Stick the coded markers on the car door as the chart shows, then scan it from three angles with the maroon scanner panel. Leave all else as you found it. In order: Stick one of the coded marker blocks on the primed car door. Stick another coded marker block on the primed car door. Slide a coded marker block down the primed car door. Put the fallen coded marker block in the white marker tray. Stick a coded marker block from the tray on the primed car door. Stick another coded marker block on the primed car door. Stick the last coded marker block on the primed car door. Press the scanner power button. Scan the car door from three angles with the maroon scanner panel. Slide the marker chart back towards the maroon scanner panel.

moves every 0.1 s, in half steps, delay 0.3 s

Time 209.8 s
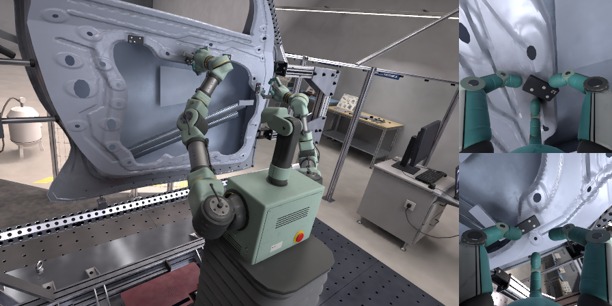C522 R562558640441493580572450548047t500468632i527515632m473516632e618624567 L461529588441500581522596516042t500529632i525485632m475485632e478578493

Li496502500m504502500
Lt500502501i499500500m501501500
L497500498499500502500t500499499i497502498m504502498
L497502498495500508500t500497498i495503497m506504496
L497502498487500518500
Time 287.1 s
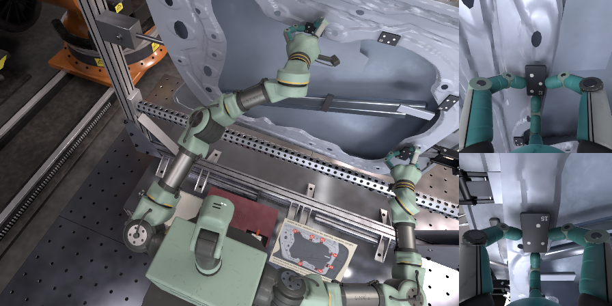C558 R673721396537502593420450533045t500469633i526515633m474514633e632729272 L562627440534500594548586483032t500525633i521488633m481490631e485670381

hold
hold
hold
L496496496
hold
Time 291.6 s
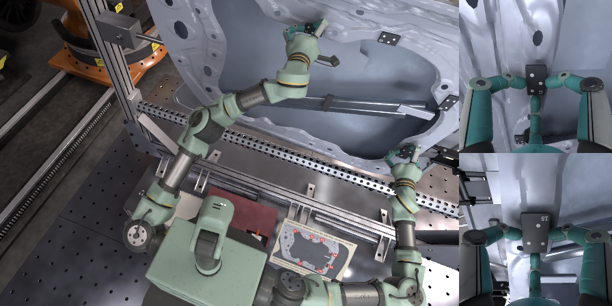C558 R673721397538502593420450534045t500469632i526515632m474514632e632728274 L561627438534499594548586483032t500526633i521488633m481489632e484670381

L494498496
hold
hold
hold
R495494498502500499500
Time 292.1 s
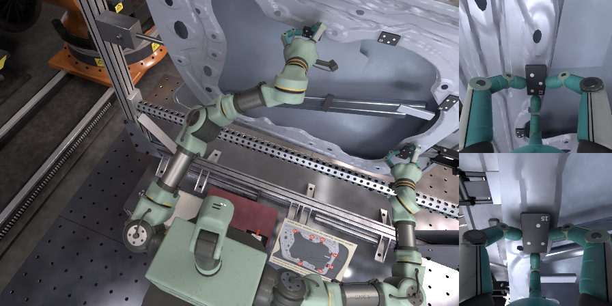C558 R673721397538502593420450534045t500469632i526515632m474514632e632728274 L559627435534499594548586483032t500526633i521488633m481489632e483670382

L496496502
R495496498502502499500 L500496513502502499500
R495496498 L504498522
R495496498500500500500 L505498524500500500500
R496494500500498500500 L504498518498498501500
R496494497 L500496509
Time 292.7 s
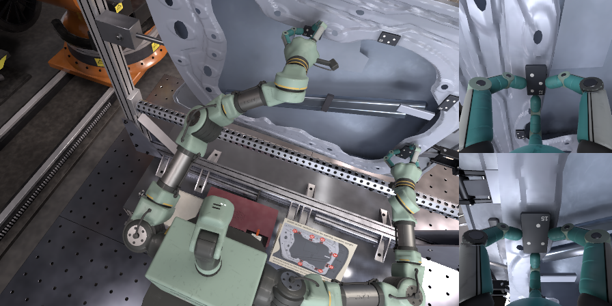C558 R673721397538502592420450534045t500469632i526515632m474514632e632729274 L560627437535499594548586483032t500526633i521488633m481489632e483670382

R496496497500498500500 L497498499498498501500
hold
L494498496
R495496498
L496498500
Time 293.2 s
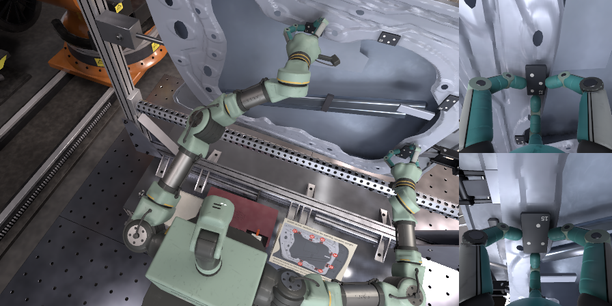C558 R673721397537502593420450533045t500469632i526515632m474514632e632729274 L561627439534500594547587483032t500526633i521488633m481489632e485669381

R495498498497502499500 L498498505
R496498497496504500500 L502498513
R496498497497502499500 L502498517
R496498497502498499500 L501498515i496504498m501501499
hold
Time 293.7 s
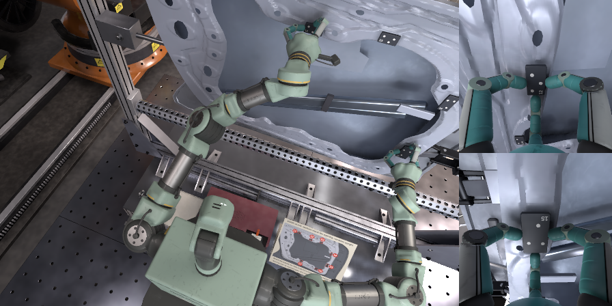C558 R673721397537502593420450533045t500469632i526515632m474514632e632728274 L561627440533500594547587483032t500526633i521488633m481489632e485669380

hold
L496498502
hold
hold
Ri496496498m501500501
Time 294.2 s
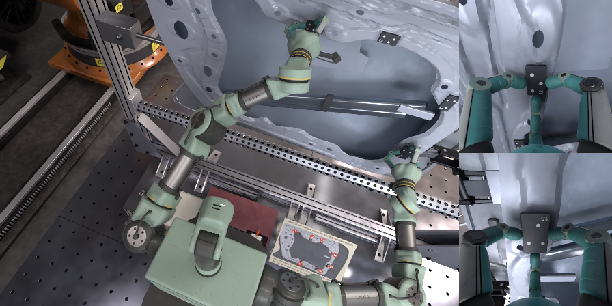C558 R673721396537502593420450533045t500469632i526515632m474514632e632728274 L562627442533500594547587483031t500526633i521488633m481490631e486669379

hold
hold
R498498501
hold
hold
hold
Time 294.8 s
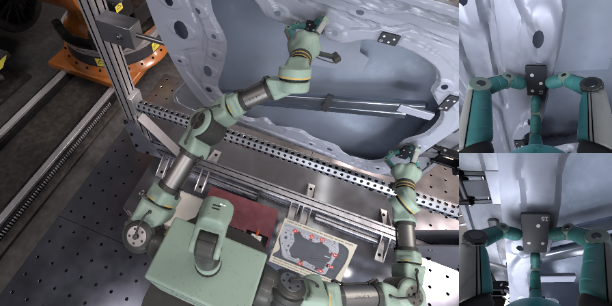C558 R673721397537502593420450533045t500469632i526515632m474515633e632728274 L562627442534500594547587483031t500526633i521488633m481490631e486669379

hold
R496496500500504500500 L495500498
R496496500502506499500 L493500495
R496496500504504498500
R495496498505498497500 L493498495
Lt500497498i497504498m501500500
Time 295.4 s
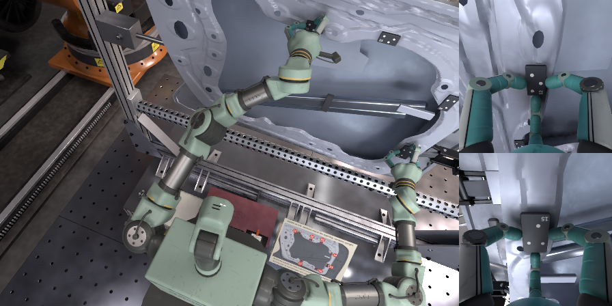C558 R673721397538502593420450534045t500469632i526515632m474515633e632728275 L562627442534500594547587483031t500526633i521488633m481490631e486669379

Lm500501500
Lm500501500
R496496497t500503499i497497498m502499499 Lm500500499
hold
hold
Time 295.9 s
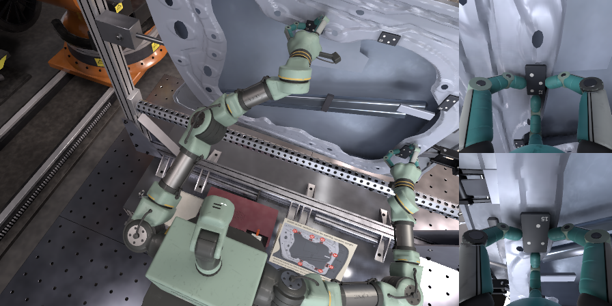C558 R673721397537499593419450532045t500469632i526515632m474515633e631731275 L562627442533500594547586483031t500526633i521488633m481490631e486669380

hold
hold
R494494496
hold
hold
R494496496
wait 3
R496496496498504501500 L495498494
R496496496496506502500 L494498492
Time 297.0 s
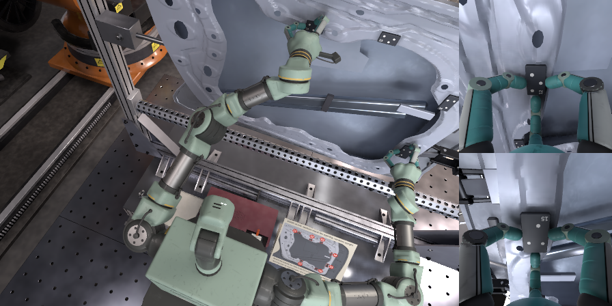C558 R673721397537499593419450532045t500469632i526515632m474514633e631730274 L562627442533500594547587483031t500526633i521488633m481490631e486669380

R494494496498504501500
R495494498502498499500
R496496497 Lm501500500
Li496504497m502500500
Li496505497
Li496504497
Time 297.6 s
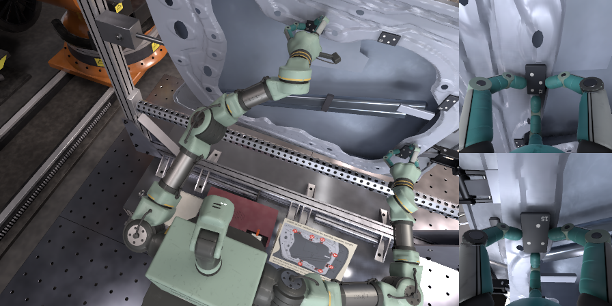C558 R673721397539500592420450534045t500469632i527515632m474514633e631730274 L562627442533500594547587483031t500526633i521488633m481490631e486669380

Li496505497
hold
R495496498 L494498496t500498499i498502499
R496496500 Lt500500501i499500500
R497496504 Lt500502500i501499500m498499500
R499496507 L494498496t500503500i503498500m497498500
R499496507 L488498486t500505500i505497500m494497501
L483498470t500505500i506497500m492496502
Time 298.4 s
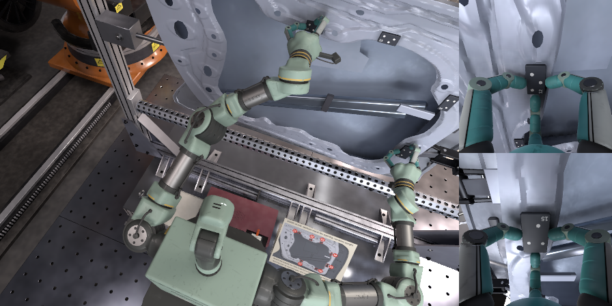C558 R673721397538500593420450533045t500469632i527515632m474514633e631731274 L562627441533500594547587483030t500526633i521488633m483490631e486669380

L471498443e484504512
L461498412t500501500e481506516
L460498410m498499500e484504512
R496496500 L471498436
Lm499499500
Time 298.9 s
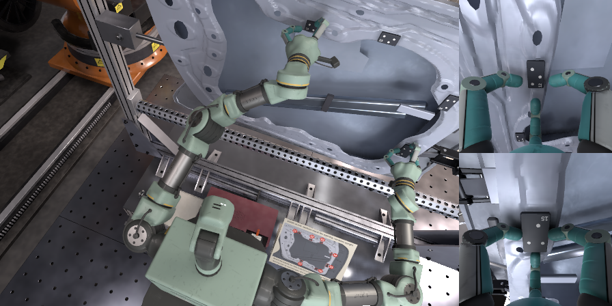C558 R674721398538500593420450533044t500469632i526515632m475514633e631730276 L559627434534500594547586483046t500532633i527484633m474485632e483670382

hold
L496498497
hold
hold
R496496496m502499498
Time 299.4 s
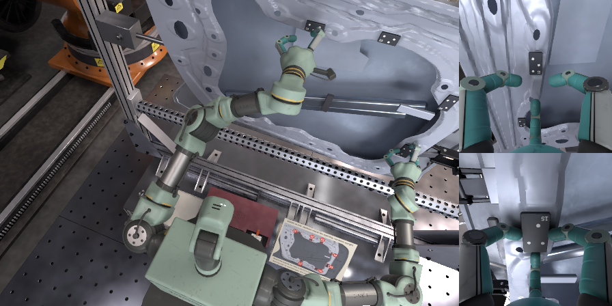C558 R674721398538500593420450533044t500469632i526515632m475514633e631730276 L556627426533500594547587483047t500532633i528484633m473484632e482670383

R494496492
hold
hold
hold
hold
hold
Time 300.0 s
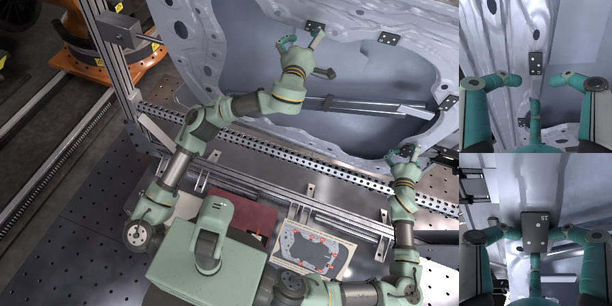C558 R673721397538500593420450533044t500469632i526515632m475514632e631730275 L556627427533500594547587483047t500532633i528484633m473484632e482670383

hold
R493498495
R493498490
R490496485
R488494477
R484494468
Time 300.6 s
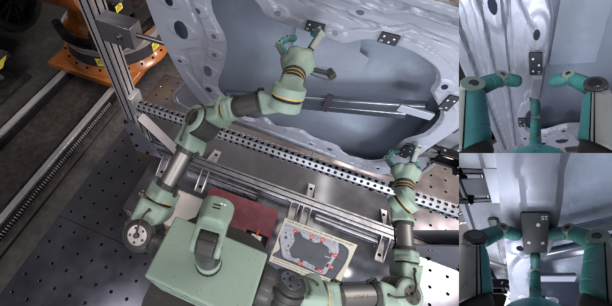C558 R673721397538500593420450533044t500469632i526515632m475514631e631730275 L556627426533500594547587483047t500532633i528484633m473484632e482670383

R481498462
R483496470
hold
Rt500504498m501500500
hold
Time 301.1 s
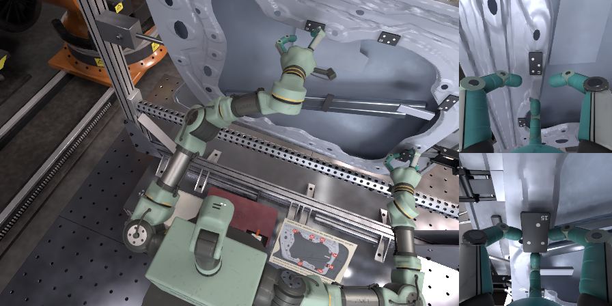C558 R671721392538500593420450533044t500469632i526515632m475514631e631730270 L556627426533500594547587483047t500532633i528484633m473484632e482670383

hold
hold
R496496497
hold
R498498496
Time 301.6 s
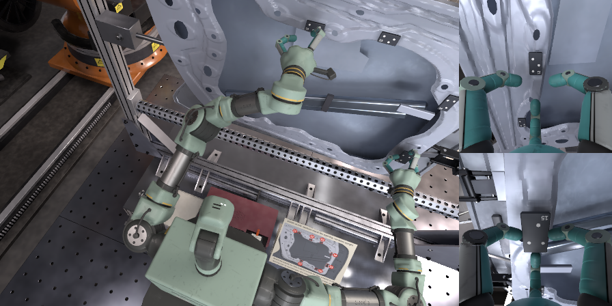C558 R670721391538500593420450533044t500469632i527515632m475515632e631730268 L556627426533500594547587483047t500532633i528484633m473484632e482670383

hold
hold
hold
hold
R500496509500502500500
R503494519
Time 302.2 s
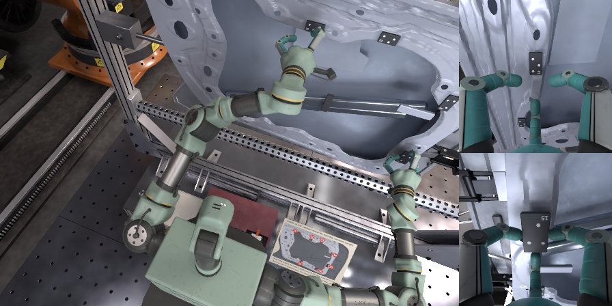C558 R671721391538500593420450533044t500469632i527515632m475515632e631730268 L556627426533500594547587483047t500532633i528484633m473484632e482670383

R504494527498500501500
R504494525496498502500
hold
R498496505496498502500
hold
hold
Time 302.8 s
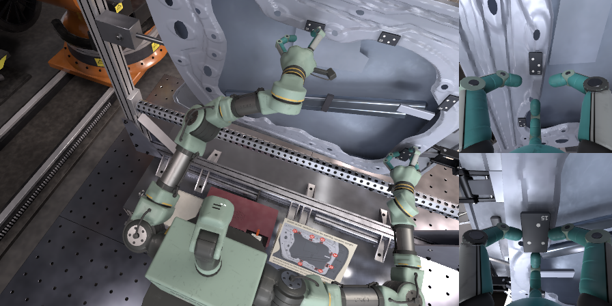C558 R672721394538500592420450533044t500469632i527515632m475515632e631730272 L556627426533500594547587483047t500532633i528484633m473484632e482670383

Ri496496499m500499500
hold
hold
hold
R496496500
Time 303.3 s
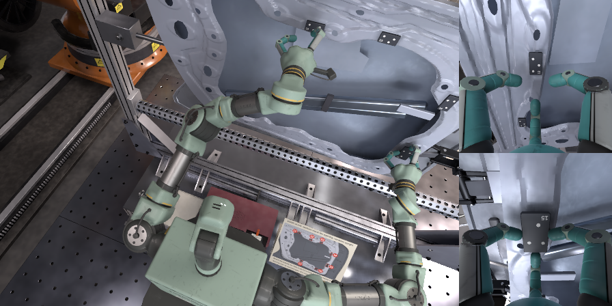C558 R672721395537502593420450533044t500469632i527515632m475515632e632728273 L556627426533500594547587483047t500532633i528484633m473484632e482670383

hold
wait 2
R495498498504500498500
R496498500505500497500
R496498500504498498500
R497496499500496500500
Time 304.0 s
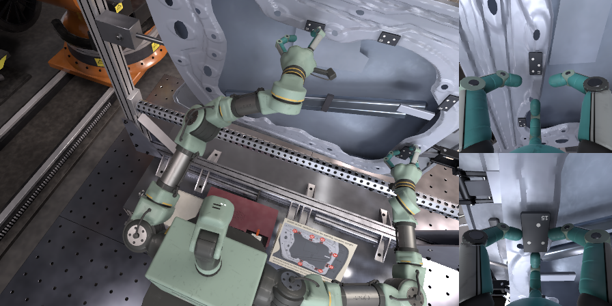C558 R672721396537502593420450533044t500469632i526515633m475514632e632728273 L556627426533500594547587483047t500532633i528484633m473484632e482670383

hold
hold
hold
hold
hold
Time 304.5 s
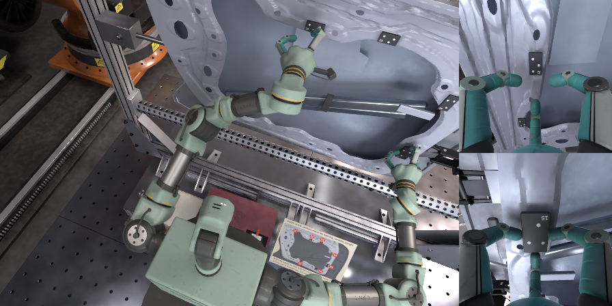C558 R673721396536501593419450531044t500469632i526515633m475514632e632729273 L556627426533500594547587483047t500532633i528484633m473484632e482670383

R497498499
R497498499502500499500
R497496499500500500500
R496496500498500501500
hold
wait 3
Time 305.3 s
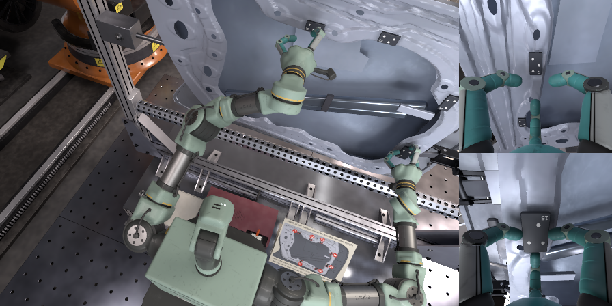C558 R673721396536501593419450531044t500469632i526515633m475514632e632728273 L556627426533500594547587483047t500532633i528484633m473484632e482670383

R496496497502500499500
R497496499504500498500
R497496499502500499500
R496496500497500499500
hold
hold
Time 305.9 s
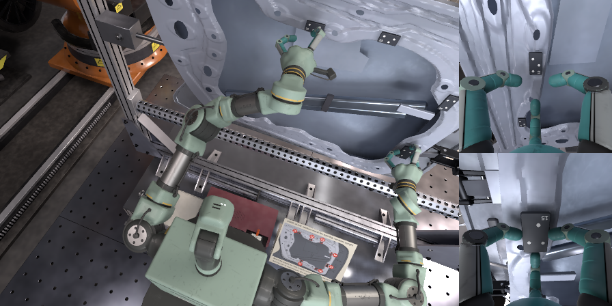C558 R673721396536501593419450531044t500469632i526515633m475514632e632728273 L556627426533500594547587483047t500532633i528484633m473484632e482670383

Rt500503499i496496497m500499500
hold
hold
R495496498502500499500
R496496500504500498500
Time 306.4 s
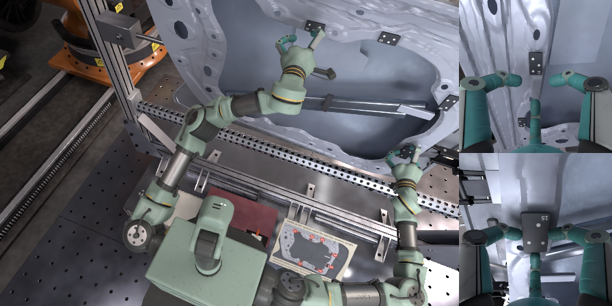C558 R673721396536502593419450532044t500469632i526515632m474514632e632727273 L556627426533500594547586483047t500532633i528484633m473484632e482670383

hold
R496498500500500500500
R496496497498500501500
hold
hold
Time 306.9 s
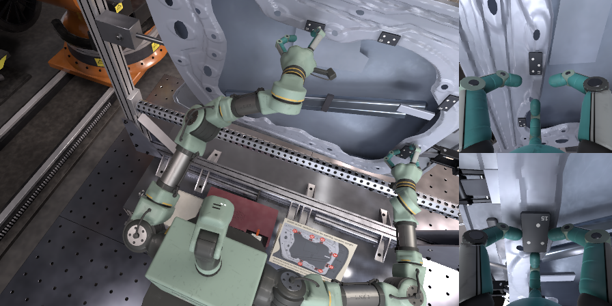C558 R673721397536501593419451531044t500469632i526515632m474514632e632728274 L556627426533500594547587483047t500532633i528484633m473484632e482670383

hold
hold
R492498502502506499500
R492498502504510498500
hold
R495496498500502500500
